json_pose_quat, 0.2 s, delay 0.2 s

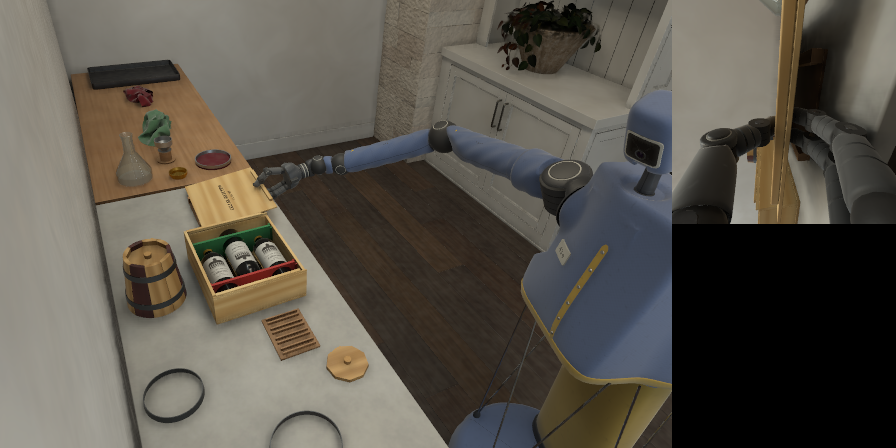R 959 -824 66, 93 34 -17, -16 -6 -98, 6, tips 0 -15 175, 15 15 176, -15 14 176. Base. Camera 887 858 1101, -12 -80 -59, -99 11 5
{"arm": {"position": [0.959, -0.824, 0.066], "rotation": [0.527, -0.627, 0.440, -0.369], "gripper": 0.006, "thumb": [0.000, -0.015, 0.175], "index": [0.015, 0.015, 0.176], "middle": [-0.015, 0.014, 0.176]}, "base": [0.000, 0.000, 0.000]}

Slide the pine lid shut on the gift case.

{"arm": {"position": [0.957, -0.824, 0.069], "rotation": [0.555, -0.602, 0.424, -0.386], "gripper": 0.000, "thumb": [0.000, -0.009, 0.173], "index": [0.015, 0.012, 0.176], "middle": [-0.015, 0.010, 0.176]}}
